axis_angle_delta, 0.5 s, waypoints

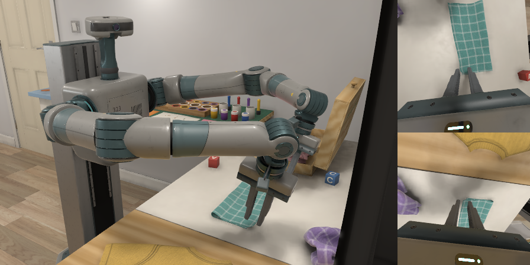R 697 -166 44, -26 20 -94, -97 -4 26, 24. L 682 63 44, -25 -21 -95, -97 1 25, 24. Base. Camera 980 -897 549, -49 80 -33, 85 52 -1

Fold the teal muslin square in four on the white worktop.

right position: -1.6 0.2 3.2; rotation: 0.02 -0.51 0.86 25.4
left position: -1.2 2.4 5.6; rotation: 0.38 -0.28 0.88 25.7
